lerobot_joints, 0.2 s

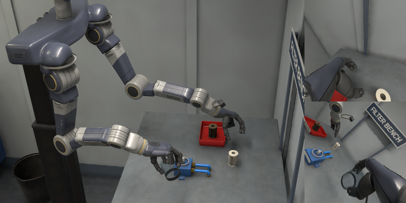R joints 25 -2 -1 113 36 -67 -55, 468 -251 1031, 36 -4 -93, 84 45 30, 50, tips 16 14 124, 24 79 125, 6 79 125, -10 43 56, -22 42 51. L joints -12 37 -3 50 -25 -49 82, 695 106 946, 34 -33 -88, -68 -73 0, 64, tips 15 -7 125, 24 -86 125, 6 -86 125, -10 -41 66, -22 -39 60. Torso joints 746. Base. Camera 700 -1375 2014, -21 83 -52, 98 21 -5
{"right_j1.pos": 25.0, "right_j2.pos": -2.1, "right_j3.pos": -1.3, "right_j4.pos": 113.1, "right_j5.pos": 35.6, "right_j6.pos": -67.2, "right_j7.pos": -54.6, "right_grip.pos": 52, "right_thumb_x.pos": 15.6, "right_thumb_y.pos": 14.0, "right_thumb_z.pos": 124.5, "right_index_x.pos": 24.1, "right_index_y.pos": 79.1, "right_index_z.pos": 125.3, "right_middle_x.pos": 6.4, "right_middle_y.pos": 78.5, "right_middle_z.pos": 125.3, "right_ring_x.pos": -10.4, "right_ring_y.pos": 43.0, "right_ring_z.pos": 55.9, "right_little_x.pos": -21.9, "right_little_y.pos": 41.9, "right_little_z.pos": 51.0, "left_j1.pos": -12.2, "left_j2.pos": 37.4, "left_j3.pos": -2.8, "left_j4.pos": 50.2, "left_j5.pos": -25.3, "left_j6.pos": -49.3, "left_j7.pos": 81.7, "left_grip.pos": 67, "left_thumb_x.pos": 14.7, "left_thumb_y.pos": -7.1, "left_thumb_z.pos": 124.5, "left_index_x.pos": 23.6, "left_index_y.pos": -86.1, "left_index_z.pos": 125.5, "left_middle_x.pos": 6.2, "left_middle_y.pos": -86.5, "left_middle_z.pos": 125.4, "left_ring_x.pos": -9.9, "left_ring_y.pos": -40.6, "left_ring_z.pos": 65.9, "left_little_x.pos": -21.5, "left_little_y.pos": -38.7, "left_little_z.pos": 59.7, "t1.pos": 745.9, "forward.pos": 0.0, "left.pos": 0.0, "turn_left.pos": 0.0}

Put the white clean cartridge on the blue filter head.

{"right_j1.pos": 25.0, "right_j2.pos": -2.1, "right_j3.pos": -1.3, "right_j4.pos": 113.1, "right_j5.pos": 35.6, "right_j6.pos": -67.2, "right_j7.pos": -54.6, "right_grip.pos": 37, "right_thumb_x.pos": 17.9, "right_thumb_y.pos": 42.0, "right_thumb_z.pos": 118.4, "right_index_x.pos": 22.1, "right_index_y.pos": 65.9, "right_index_z.pos": 123.3, "right_middle_x.pos": 6.2, "right_middle_y.pos": 65.9, "right_middle_z.pos": 121.9, "right_ring_x.pos": -10.7, "right_ring_y.pos": 43.3, "right_ring_z.pos": 55.7, "right_little_x.pos": -21.5, "right_little_y.pos": 41.9, "right_little_z.pos": 50.9, "left_j1.pos": -12.2, "left_j2.pos": 37.3, "left_j3.pos": -2.8, "left_j4.pos": 50.2, "left_j5.pos": -25.3, "left_j6.pos": -49.3, "left_j7.pos": 81.7, "left_grip.pos": 67, "left_thumb_x.pos": 14.8, "left_thumb_y.pos": -7.2, "left_thumb_z.pos": 124.5, "left_index_x.pos": 24.0, "left_index_y.pos": -85.8, "left_index_z.pos": 125.4, "left_middle_x.pos": 6.1, "left_middle_y.pos": -86.6, "left_middle_z.pos": 125.4, "left_ring_x.pos": -9.9, "left_ring_y.pos": -40.6, "left_ring_z.pos": 65.6, "left_little_x.pos": -21.1, "left_little_y.pos": -39.2, "left_little_z.pos": 59.5, "t1.pos": 745.9, "forward.pos": 0.0, "left.pos": -0.1, "turn_left.pos": 0.0}
